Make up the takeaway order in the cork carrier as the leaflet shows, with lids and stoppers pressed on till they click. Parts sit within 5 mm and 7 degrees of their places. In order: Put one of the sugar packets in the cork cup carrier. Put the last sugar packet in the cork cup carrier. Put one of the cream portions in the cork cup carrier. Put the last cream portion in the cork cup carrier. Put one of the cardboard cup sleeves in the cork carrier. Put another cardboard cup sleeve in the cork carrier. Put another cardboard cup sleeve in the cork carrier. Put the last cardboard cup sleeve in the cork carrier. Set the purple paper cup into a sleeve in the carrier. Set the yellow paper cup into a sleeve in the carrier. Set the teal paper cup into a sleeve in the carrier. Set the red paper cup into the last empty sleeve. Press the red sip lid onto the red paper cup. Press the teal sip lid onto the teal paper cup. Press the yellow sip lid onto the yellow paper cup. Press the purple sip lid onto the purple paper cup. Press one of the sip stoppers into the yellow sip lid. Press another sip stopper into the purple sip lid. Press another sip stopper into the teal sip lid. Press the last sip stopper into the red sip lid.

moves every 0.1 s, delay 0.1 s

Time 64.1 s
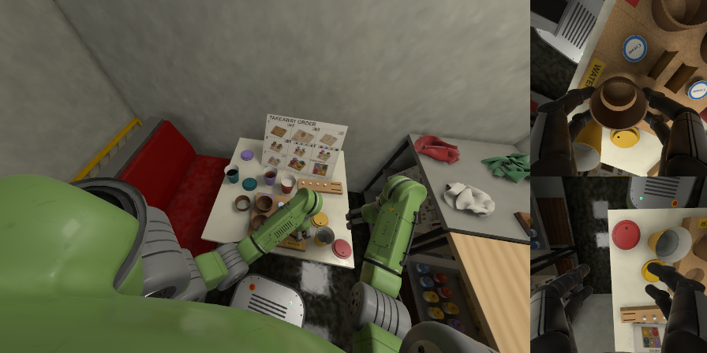C555 R598667312500600500401500517081t519451646i518549646m482549647r482451647e563620245 L537691316500600500468500595063t519539647i518460646m482459646r482541646e476640271

L499506499
L499504499t499493499i500511499m500512499r500488499
Lt500498500i500504500m500504500r500496500
L499500499t500501500i500499500m500499500r500501500
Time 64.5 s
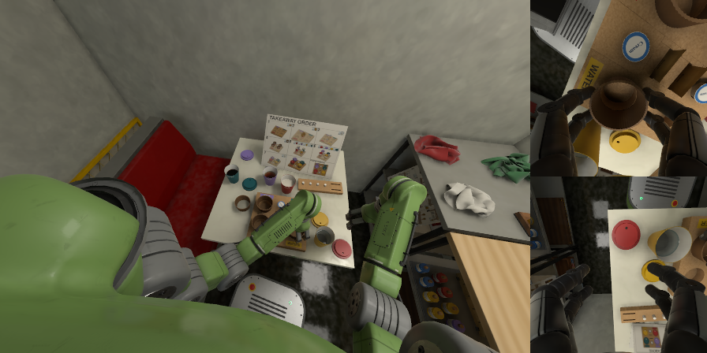C555 R598667312500600500401500517081t519451646i518549646m482549647r482451647e563620245 L538694317500600500468500595063t519539647i518460646m482459646r482541646e476640271

Lt500501500i500499500m500499500r500501500
Lt500502500i500498500m500498500r500502500
Lt500502500i500498500m500498500r500502500
Lt500506500i500494500m500494500r500506500
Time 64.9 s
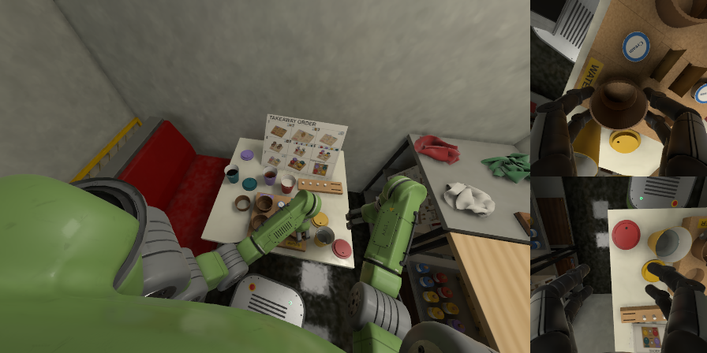C555 R598667312500600500401500517081t519451646i518549646m482549647r482451647e563620245 L537694317500600500468500595067t519541647i518458646m482457646r482543647e476640271

Lt500506500i500494500
Lm500496500r500503500
Lr500501500
hold
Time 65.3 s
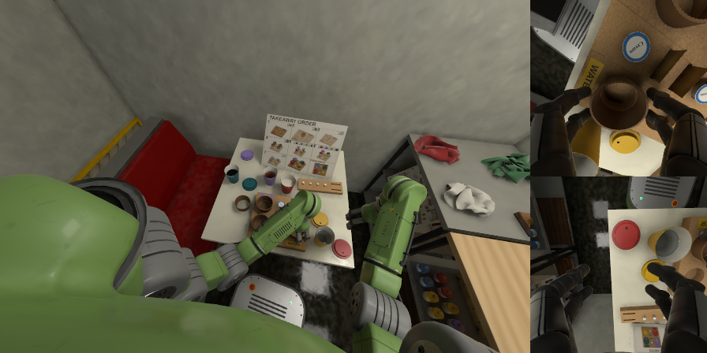C555 R598667312500600500401500517081t519451646i518549646m482549647r482451647e563620245 L537694316500600500468500595080t519548647i518452647m482452646r482548647e476640271

L499498500
L499489500
L497479501t500503500i500498500m500498500r500503500
L485476508i500497500
L470478517m500498500
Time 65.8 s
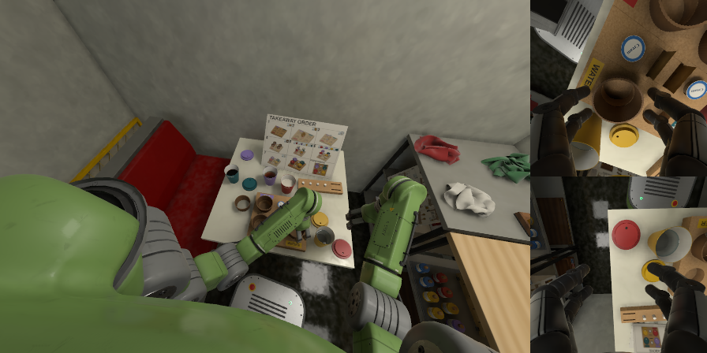C555 R598667312500600500401500517081t519451646i518549646m482549647r482451647e563620245 L536689317500600500468500595082t519549647i518451647m482451646r482549647e476640271

L457486524
L450494528m500499500
L447499530
L447500530
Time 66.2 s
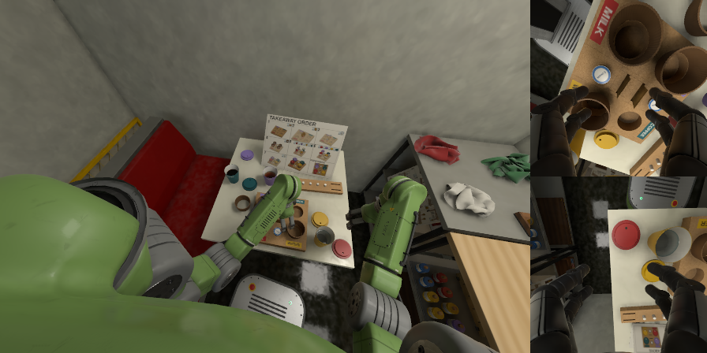C555 R598667312500600500401500517081t519451646i518549646m482549647r482451647e563620245 L519684327501600500468501595085t519551647i518449647m482450647r482550647e471638270

L448499530
L448500530
L447500530
L447502530
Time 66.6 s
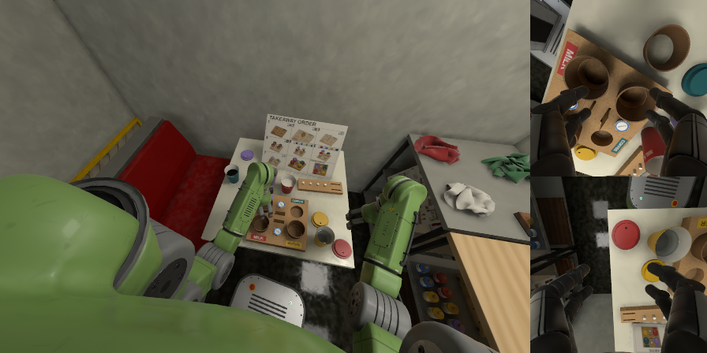C555 R598667312500600500401500517081t519451646i518549646m482549647r482451647e563620245 L497683340501600500468501595085t519551647i518449647m482450647r482550647e466638271

L450507529
L455512526
L468517518
L483517509
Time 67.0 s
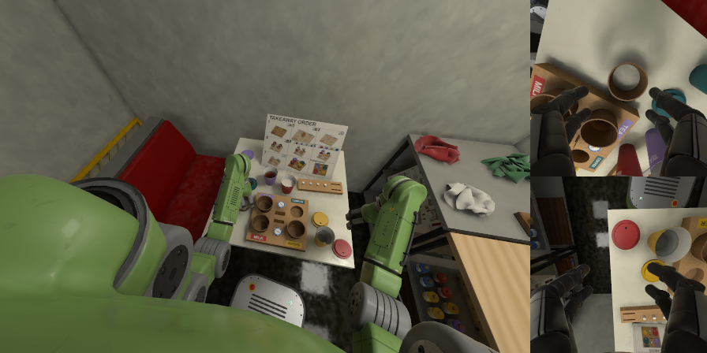C555 R598667312500600500401500517081t519451646i518549646m482549647r482451647e563620245 L477687351501600499468501595085t519551647i518449647m482450647r482550647e464637276

L494512503
L498504500
hold
hold
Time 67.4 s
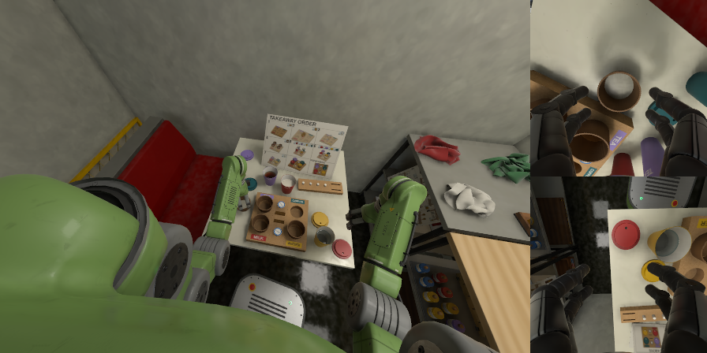C555 R598667312500600500401500517081t519451646i518549646m482549647r482451647e563620245 L475691353500600500468500595085t519551647i518449647m482450647r482550647e464638277

L499510499
L498520499
L498523499
L499519500t500497500i500503500m500503500r500497500
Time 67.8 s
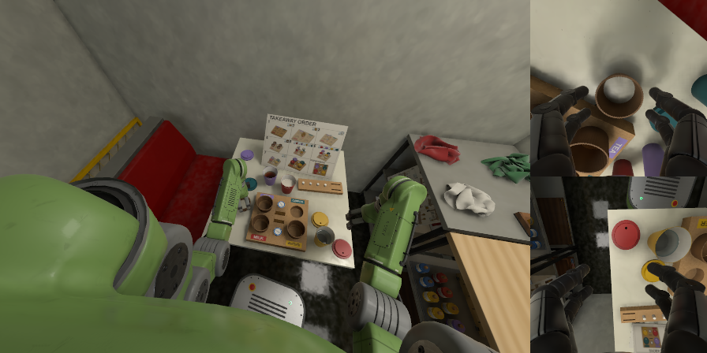C555 R598667312500600500401500517081t519451646i518549646m482549647r482451647e563620245 L474697353500600500468500595085t519551647i518449647m482450647r482550647e463639277

L500513500t500491500i500509500m500509500r500492500
L500509499t500488500i500512500m500512500r500488500
Li500511500m500511500r500489500
L500501499t500494500i500505500m500505500r500495500
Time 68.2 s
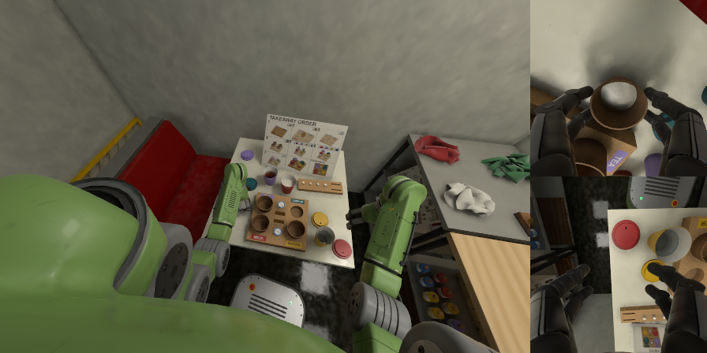C555 R598667312500600500401500517081t519451646i518549646m482549647r482451647e563620245 L474702353500600500468500595067t519541647i518458647m482458647r482542647e463640277

Lt499500500m500503500r500498500
Lt500496499i500508499m500509499r500491499
Lt500491498i500514498m500515498r500485498
Lt500489499i500516498m500517498r500483498
L500497499
L500486499
L501472499
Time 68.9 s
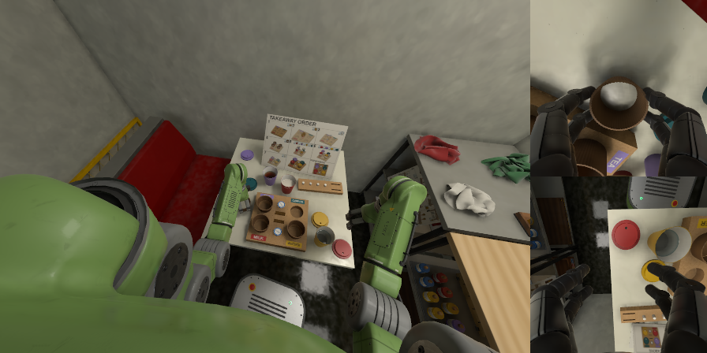C555 R598667312500600500401500517081t519451646i518549646m482549647r482451647e563620245 L474702353500600500468500595064t519540647i518460646m482460646r482541646e463640276

L506458498500499500500
L515449496500497500500
L532453493499495500500
L548465491499492500500
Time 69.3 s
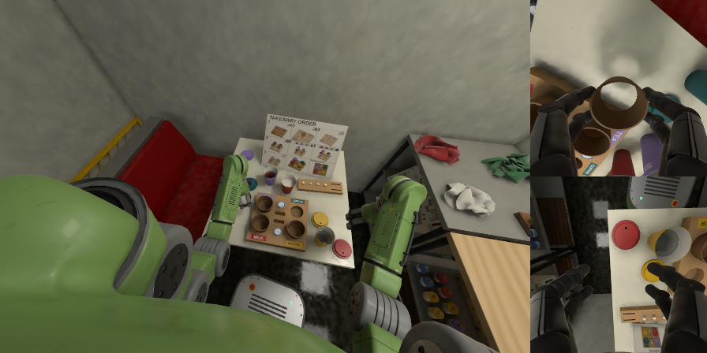C555 R598667312500600500401500517081t519451646i518549646m482549647r482451647e563620245 L477686352500600501466499594063t519540647i518460646m482460646r482541646e464637277

L558480489499490500500
L563492488499490500500
L564498487499490500500
L564499487500489499500
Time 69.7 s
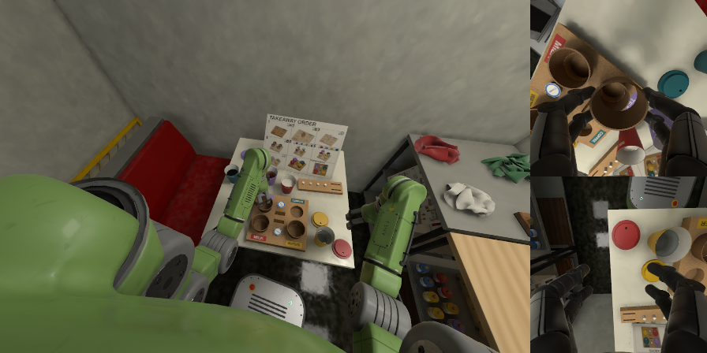C555 R598667312500600500401500517081t519451646i518549646m482549647r482451647e563620245 L500677349499600500454499589063t519540647i518460646m482460646r482541646e470635280

L564500487500489499500
L563503487500490499500
L559511487500490499500
L552520489500491499500
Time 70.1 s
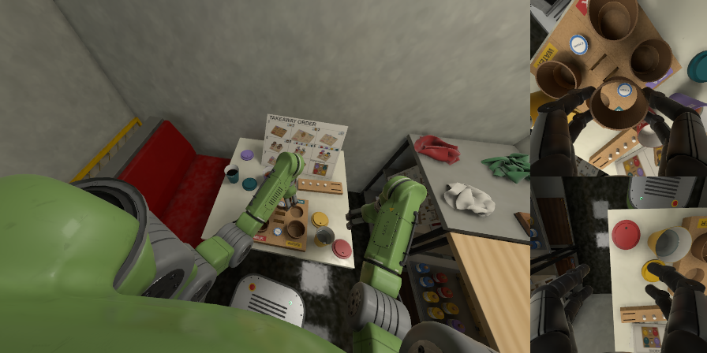C555 R598667312500600500401500517081t519451646i518549646m482549647r482451647e563620245 L526677344499600500441499581063t519540647i518460646m482460646r482541646e481634285

L534525492500494498500
L516523496500497498500
L505515498
hold
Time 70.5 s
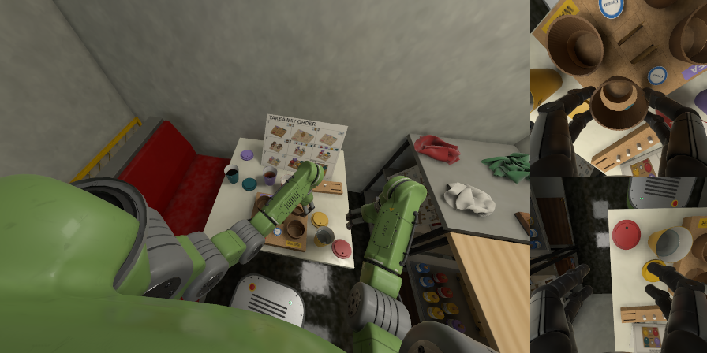C555 R598667312500600500401500517081t519451646i518549646m482549647r482451647e563620244 L541687341499600500434500575063t519540647i518460646m482460646r482541646e487634287

hold
hold
L498506500
L498513500
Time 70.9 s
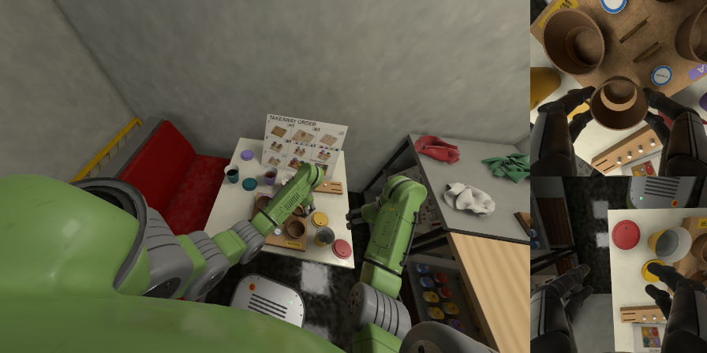C555 R598667312500600500401500517081t519451646i518549646m482549647r482451647e563620245 L542688341500600500434500575063t519540647i518460646m482460646r482541646e488634287

L498514500
L499510500
L499506500
L499503499t500493499i500511499m500512499r500488499
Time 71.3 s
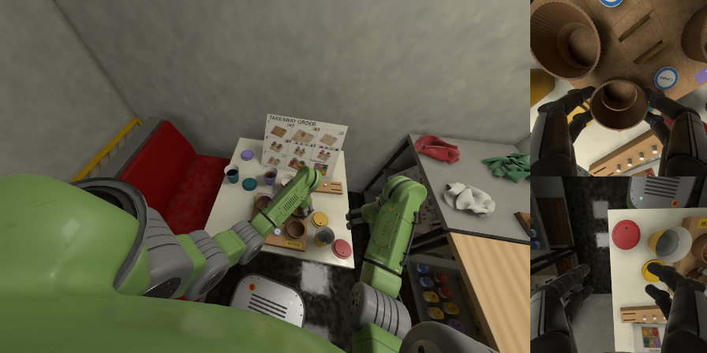C555 R598667312500600500401500517081t519451646i518549646m482549647r482451647e563620244 L542693341500600500434500575063t519540647i518460646m482460646r482541646e487635286

Lt500498500i500504500m500504500r500496500
L499499499t500501500i500499500m500499500r500501500
Lt500501500i500499500m500499500r500501500
Lt500502500i500498500m500498500r500502500
Lt500502500i500498500m500498500r500502500
Lt500506500i500494500m500494500r500506500
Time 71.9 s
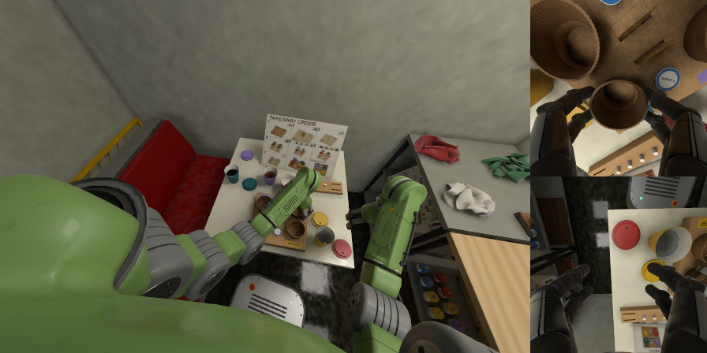C555 R598667312500600500401500517081t519451646i518549646m482549647r482451647e563620245 L542694341500600500434500575068t519542647i518458646m482458646r482543647e487635286

Lt500506500i500494500m500494500
Lr500503500
Lm500498500r500501500
hold
L499498499
L499489499
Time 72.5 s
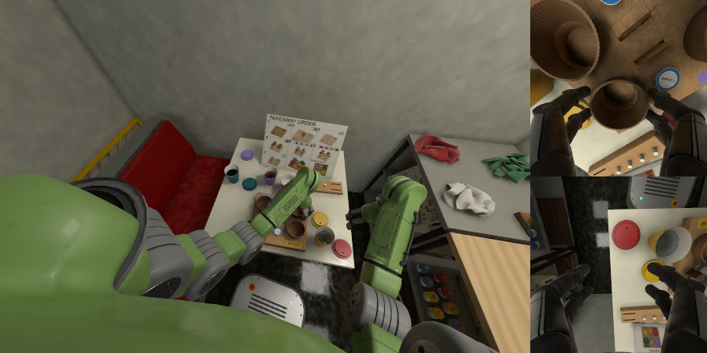C555 R598667312500600500401500517081t519451646i518549646m482549647r482451647e563620245 L542694341500600500434500575080t519548647i518452646m482452647r482548647e487635286

L498478501i500499500m500499500r500501500
L494468508500502500500
L487465518500505500500
L479472532500508500500i500499500
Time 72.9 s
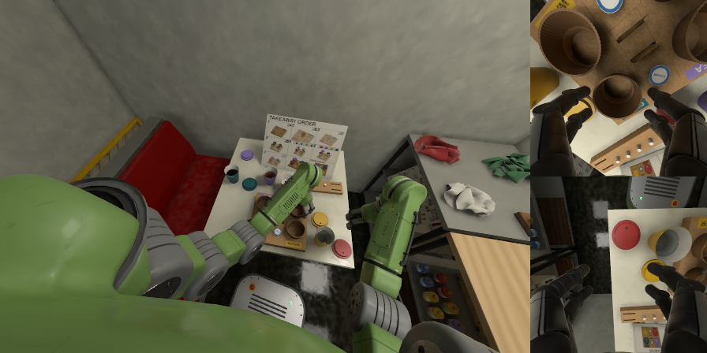C555 R598667312500600500401500517081t519451646i518549646m482549647r482451647e563620245 L541686342500600500435500576080t519548647i518452646m482452647r482548647e487634287

L472483544500510501500
L468493549500512501500
L467497550500512500500
L467499549500512500500
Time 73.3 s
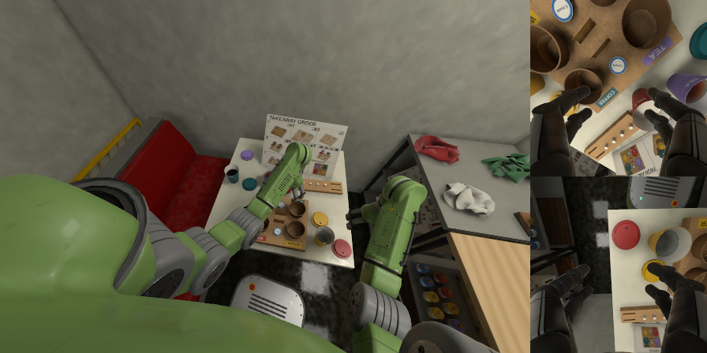C555 R598667312500600500401500517081t519451646i518549646m482549647r482451647e563620245 L530678359500600500446500584081t519548647i518451647m482451647r482549647e487629297

R499499499 L467499549501512500500
L469499547501512500500
L471499544501511500500
L477498534501508500500
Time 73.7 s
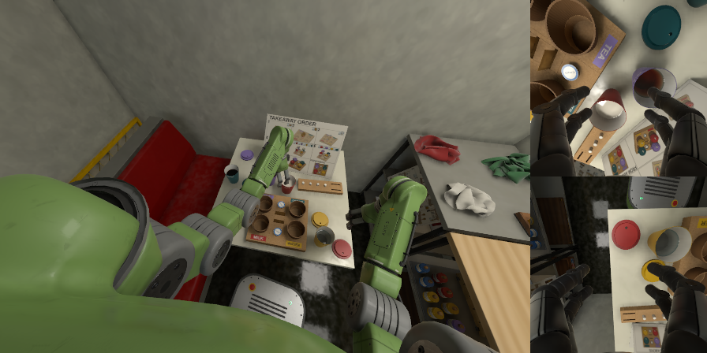C555 R598667312500600500401500517081t519451646i518549646m482549647r482451647e563620244 L517678379500600499462501592081t519548647i518451646m482451647r482549647e484622310

L484499523501505500500
L492499511502503500500
hold
hold
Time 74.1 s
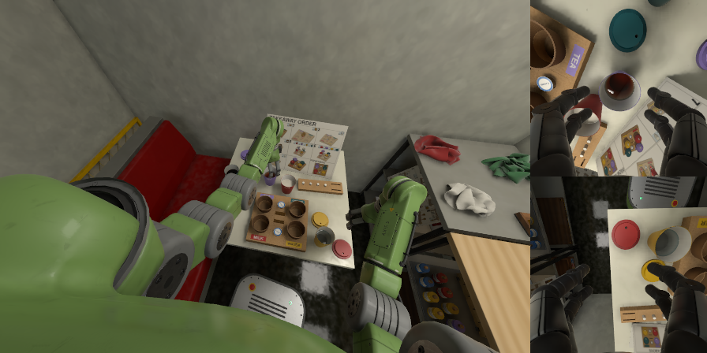C555 R598667311500600500401500517081t519451646i518549646m482549647r482451647e563620244 L510678390500600499470501595081t519548647i518451646m482451647r482549647e483616318

hold
hold
hold
R489503498 L499510500
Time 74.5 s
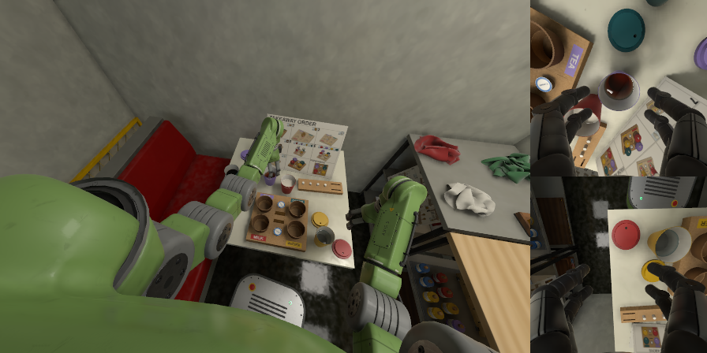C555 R598667312500600500401500517081t519451646i518549646m482549647r482451647e563620244 L510678390500600500470500596081t519548647i518451646m482451647r482549647e483616318

R477507496e492501491 L498520500
R463512495 L497522499
R454515494 L499518499500500500500t499497500i500503500m500503500r500497500
R449517493 L499514498t499492500i500509500m500509500r500492500
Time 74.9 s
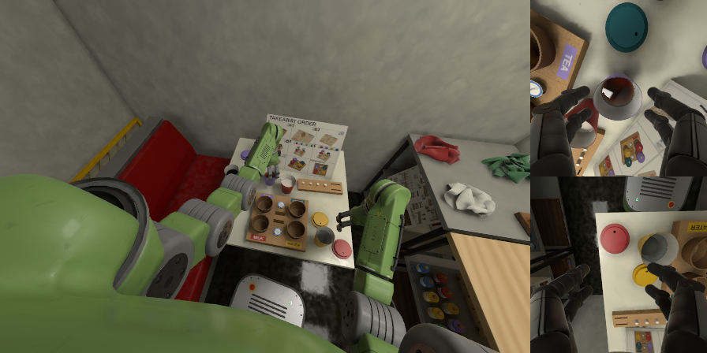C555 R587671310500600500401500517081t519451646i518549646m482549647r482451647e560621240 L509685391500600500470500596081t519548647i518451646m482451647r482549647e482617318

R452516493 L500508499t500489500i500512500m500512500r500488500
R462513495 L500504499t500491500i500512500m500511500r500488500
R474509496 L500501499t500496500i500505500m500499500r500495500
R487505498 Lt500499500m500504500
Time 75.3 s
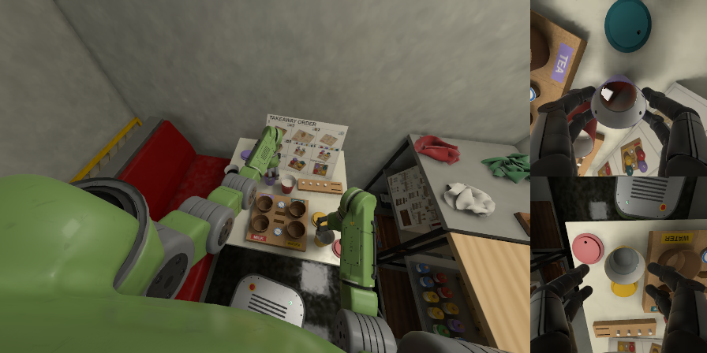C555 R569677308501600500401501517081t519451646i518549646m482549647r482451647e556626233 L509689391500600500470500595063t518539647i518460647m482459647r482541647e483617319

R495501499 Lt500495499i500509499m500510499r500490499
Lt500490498i500516498m500517498r500484498
Lt500489498i500517497m500517497r500483497
Li500516498
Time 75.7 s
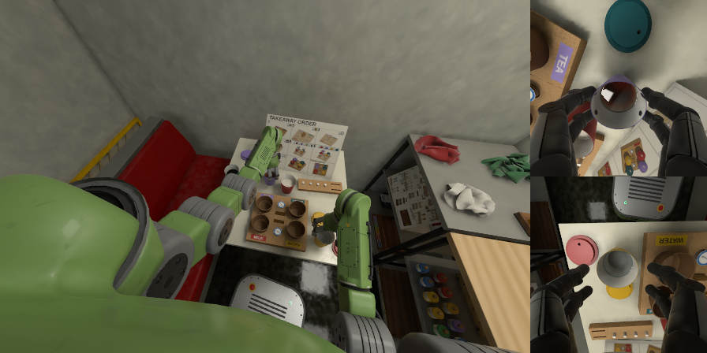C555 R567678308500600500401500517081t519451646i518549646m482549647r482451647e555627232 L509689391500600500470500595061t518538646i518461646m482460647r482540647e483617319

R500500499 Lt500491499m500516498
L500494499
L499485498
R500499499 L499474494
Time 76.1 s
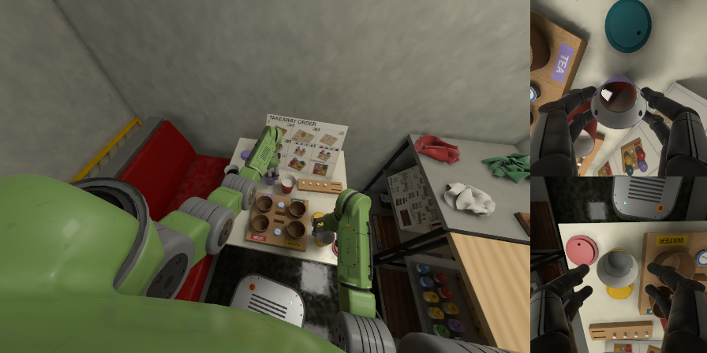C555 R567678308500600500401500517081t519451646i518549646m482549647r482451647e555627232 L509688390500600500470500596061t519538647i518461646m482461646r482540646e483617318

L497466485
L496465474
L494469465
L493475459
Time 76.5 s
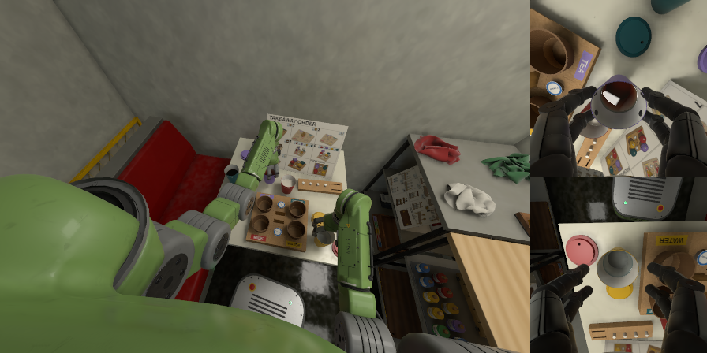C555 R567678308500600500401500517081t519451646i518549646m482549647r482451647e555627232 L508675383500600501470499596061t519538647i518461646m482461646r482540646e481621312

L493480457
L493484455
L493486454
Re500501501 L493490455499501500500e489499465
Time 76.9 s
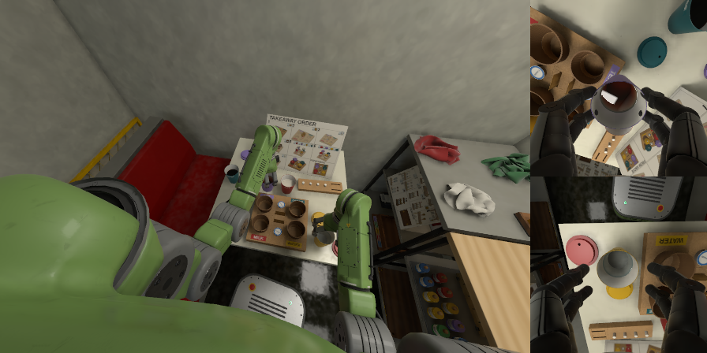C555 R567678308500600500401500517081t519451646i518549646m482549647r482451647e555627232 L505667365500600501470499596061t519538647i518461646m482461646r482540646e477627298

L493494457
L494500465
L496508476
L498509488
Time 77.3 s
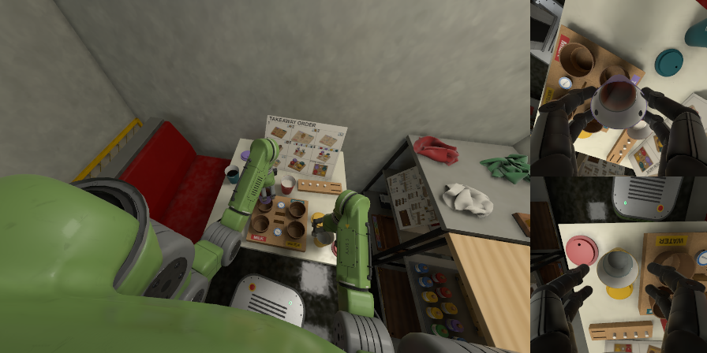C555 R567680308500600500401500517081t519451646i518549646m482549647r482451647e555629233 L503667350501600501471499596061t519538647i518461646m482461646r482540646e472630284

hold
L500501499499500501500
hold
hold
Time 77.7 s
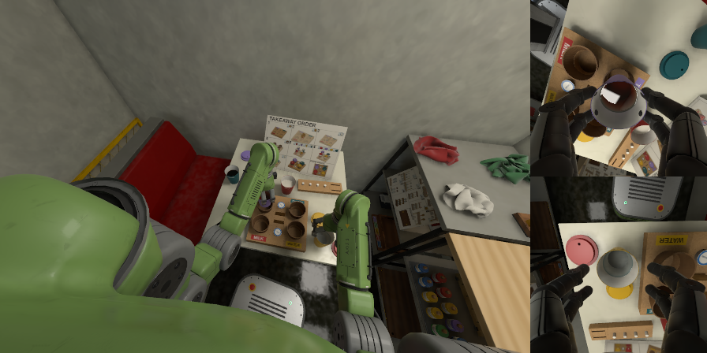C555 R567680308500600500401500517081t519451646i518549646m482549647r482451647e555628232 L503669348500600500471500596061t519538647i518461646m482461646r482540646e471631281

L499506498
L499514498
L499521499
L500525500
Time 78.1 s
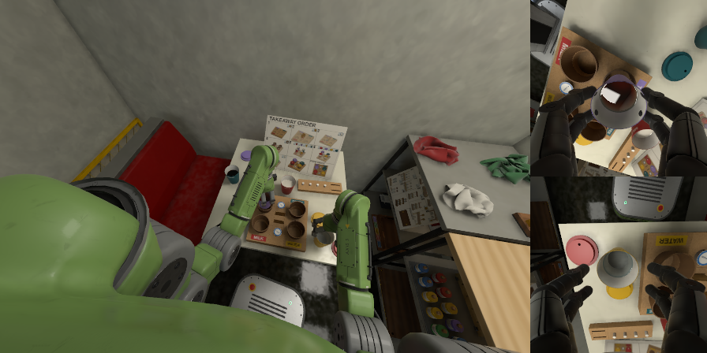C555 R567680308500600500401500517081t519451646i518549646m482549647r482451647e555628233 L502674348499600500471500596061t519538647i518461646m482461646r482540646e471632281

L500526500
L500524499
L500520498
L499516498
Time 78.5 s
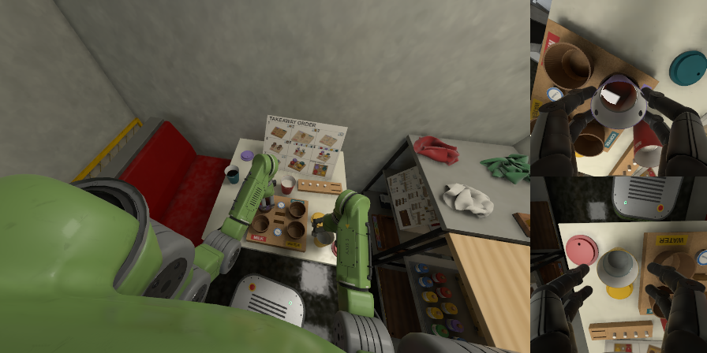C555 R567680308500600500401500517081t519451646i518549646m482549647r482451647e555628232 L502685348499600499471500596061t519538647i518461646m482461646r482540646e471637280

L499512499
L500508499t500493499i500512499m500512499r500488499
Lt500498500i500504500m500504500r500496500
Lt500501500i500499500m500499500r500501500
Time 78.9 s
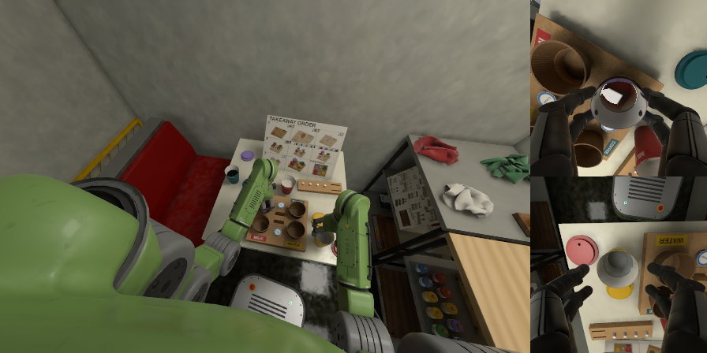C555 R567680308500600500401500517081t519451646i518549646m482549647r482451647e555628233 L503690348500600500471500596061t519538647i518461647m482460647r482540646e470638279

Lt500501500i500499500m500499500r500501500
Lt500502500i500498500m500498500r500502500
Lt500502500i500498500m500498500r500502500
Lt500506500i500494500m500494500r500505500
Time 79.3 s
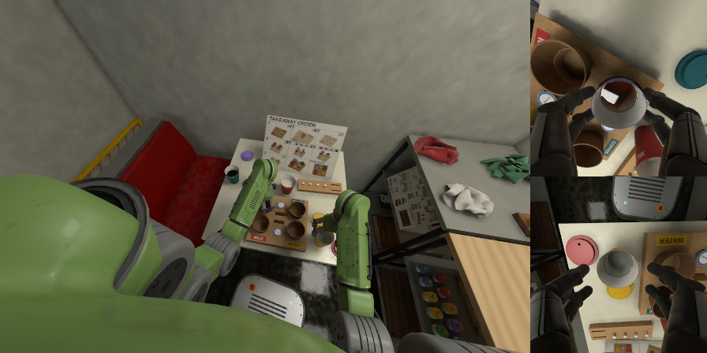C555 R567680308500600500401500517081t519451646i518549646m482549647r482451647e555628233 L503689348500600500471500596066t519541647i518459647m482458647r482542647e470638279

Lt500506500i500494500r500506500
Lm500496500r500503500
Lr500501500
hold
R500501499 L499497500
